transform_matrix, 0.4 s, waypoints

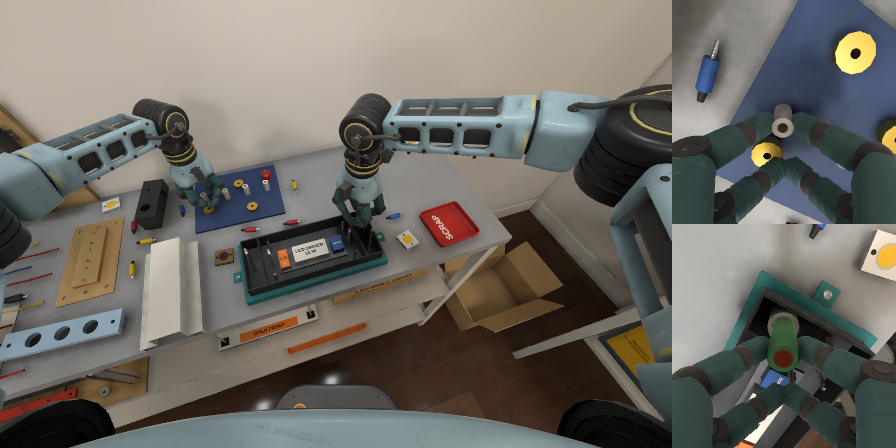R 481 -43 892, -1 1 -100, -67 -74 0, 13, tips 19 -15 131, 19 15 130, -19 5 128, -19 -6 128. L 571 321 837, 0 0 -100, 74 -67 0, 8, tips 18 11 130, 19 -13 130, -19 -4 130, -19 7 130. Base. Head 0 55. Camera 125 1 1367, 57 0 -82, 0 -100 0
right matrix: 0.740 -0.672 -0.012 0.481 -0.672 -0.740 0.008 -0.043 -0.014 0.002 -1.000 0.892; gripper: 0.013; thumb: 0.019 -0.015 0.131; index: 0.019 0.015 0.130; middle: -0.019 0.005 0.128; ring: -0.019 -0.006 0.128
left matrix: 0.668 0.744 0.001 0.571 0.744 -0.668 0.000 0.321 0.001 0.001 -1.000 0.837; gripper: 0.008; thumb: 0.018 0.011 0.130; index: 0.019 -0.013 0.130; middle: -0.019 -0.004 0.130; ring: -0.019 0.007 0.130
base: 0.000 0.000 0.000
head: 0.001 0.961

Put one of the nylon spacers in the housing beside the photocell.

right matrix: 0.740 -0.672 -0.018 0.481 -0.672 -0.740 0.009 -0.044 -0.019 0.005 -1.000 0.882; gripper: 0.000; thumb: 0.019 0.002 0.124; index: 0.019 -0.013 0.115; middle: -0.019 -0.013 0.117; ring: -0.019 0.012 0.118
left matrix: 0.668 0.744 0.000 0.571 0.744 -0.668 0.001 0.321 0.001 0.000 -1.000 0.837; gripper: 0.000; thumb: 0.018 0.005 0.128; index: 0.019 -0.001 0.126; middle: -0.019 0.008 0.124; ring: -0.019 -0.004 0.125
